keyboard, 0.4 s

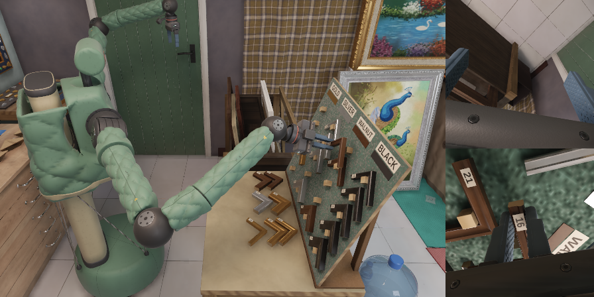R 368 564 910, 96 29 -2, 22 -67 71, 15. L -302 448 1904, 0 100 0, -47 0 88, 110. Base. Camera 1689, 0 54 84, 100 1 0

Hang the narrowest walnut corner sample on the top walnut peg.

R> d26 f8 s1 x15
